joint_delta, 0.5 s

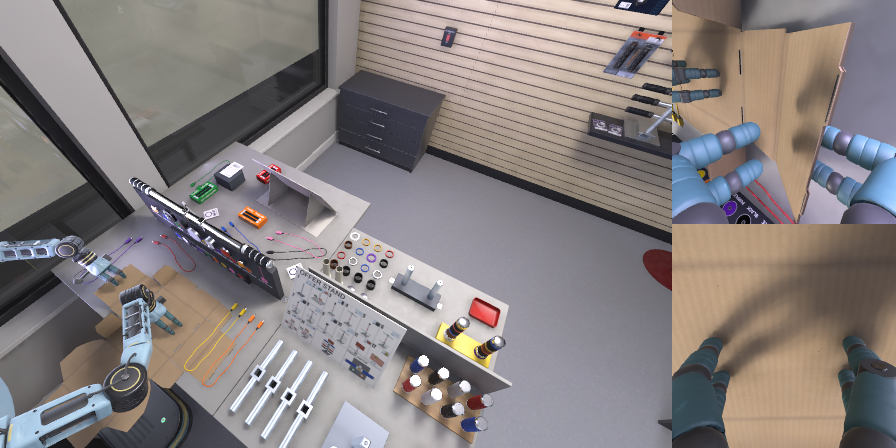R joints 64 26 -86 88 67 -81 -29, 465 -78 795, 0 1 -100, -1 100 1, 112, tips 18 -65 132, 19 63 132, -19 64 132, -19 -65 131. L joints 62 60 -84 98 102 -53 -56, 472 175 837, 7 -55 -83, -10 83 -55, 36, tips 19 26 110, 19 -26 111, -19 -26 111, -19 27 111. Torso joints 693. Base. Camera 482 -838 1930, 53 31 -79, 53 -85 3

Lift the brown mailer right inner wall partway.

R491489491483490510501499t500506501i500504499m500503499r500506502 L630336473525394365720501t500500501i500499500m500499500r500499499 B500500501
